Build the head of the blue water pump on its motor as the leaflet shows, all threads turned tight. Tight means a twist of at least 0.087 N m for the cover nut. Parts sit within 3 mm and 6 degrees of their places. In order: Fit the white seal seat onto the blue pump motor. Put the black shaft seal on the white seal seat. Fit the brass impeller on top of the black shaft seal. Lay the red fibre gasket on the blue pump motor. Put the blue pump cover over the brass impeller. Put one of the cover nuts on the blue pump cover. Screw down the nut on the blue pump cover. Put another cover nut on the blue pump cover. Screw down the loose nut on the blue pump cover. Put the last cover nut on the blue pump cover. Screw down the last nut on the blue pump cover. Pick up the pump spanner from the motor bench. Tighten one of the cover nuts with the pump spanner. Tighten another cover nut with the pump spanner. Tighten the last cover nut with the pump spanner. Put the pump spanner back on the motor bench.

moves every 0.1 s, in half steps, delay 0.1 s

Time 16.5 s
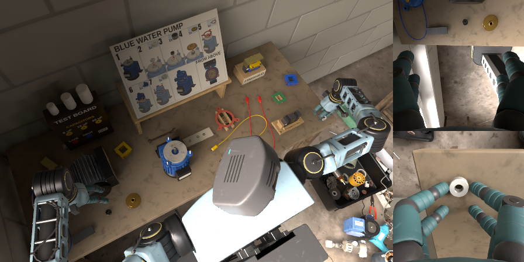C563 R661795424500600500413500451025t519480631i519522631m481522631r481478631e652709355 L428722298500600500587500549112t519566631i519434631m481434631r481566631e448666224

Rt500504499i500494498m500494498r500506498
Rt500508497i500486495m500488496r500512496
Rt500512495i500481492m500484493r500516493
R498498499i500482493e499492504
Rt500513496i500480493m500491497r500509497e499490504
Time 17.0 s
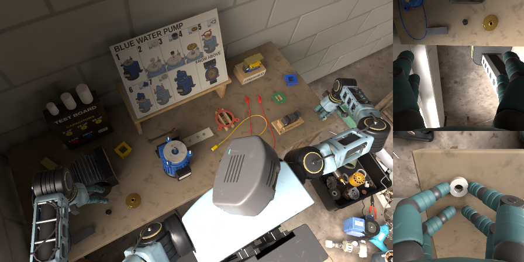C563 R661795424500600500413500451020t519482630i519519630m481509627r481491627e652709355 L428722298500600500587500549112t519566631i519434631m481434631r481566631e448666224

Rm500494498r500506498
hold
Rt500511496i500482493m500496498r500504498
R500496497t500508497i500486495m500501500r500499500
R500480497t500506499i500489497m500503502r500496502e504494491
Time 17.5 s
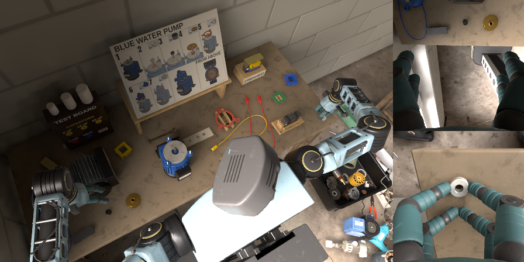C563 R661795424500600500413500451020t519483630i519519631m481506627r481494627e652707355 L428722298500600500587500549112t519566631i519434631m481434631r481566631e448666224

R498460496t500504499i500492497m500505502r500495502
R489432494t500504499i500493498m500505502r500495502
R480406490t500503499i500494498m500505502r500495502
R471386489i500495498m500505501r500495501
R468374486i500495499r500497501
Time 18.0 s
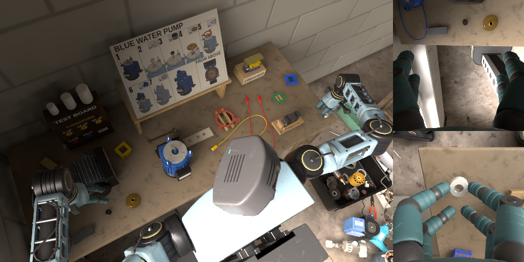C563 R659782423500600500413500451022t519482631i519520631m481512629r481487629e655707348 L428722298500600500587500549112t519566631i519434631m481434631r481566631e448666224

R466370485t500505499i500492498m500499500r500501500
R462368484t500508498i500487496m500493498r500507498
R454372481t500512496i500481493m500487495r500513495e503502490
R442380477t500510496i500484494m500492496r500508496
R424396471t500507497i500488496m500500499r500500499
